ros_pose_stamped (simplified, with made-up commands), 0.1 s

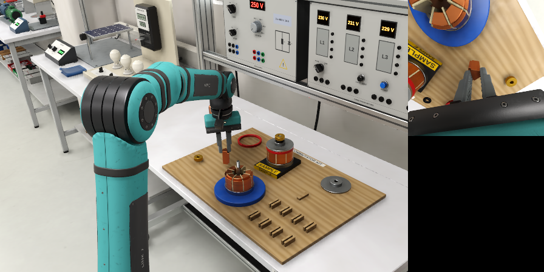R 562 469 99, 0 0 -100, -94 35 0, 17. Camera 30 -612 796, 35 81 -47, 90 -44 -9
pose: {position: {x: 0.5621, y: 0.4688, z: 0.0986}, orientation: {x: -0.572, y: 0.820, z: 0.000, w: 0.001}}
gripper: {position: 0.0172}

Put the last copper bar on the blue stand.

pose: {position: {x: 0.5688, y: 0.4215, z: 0.1512}, orientation: {x: -0.651, y: 0.759, z: 0.004, w: -0.002}}
gripper: {position: 0.0004}
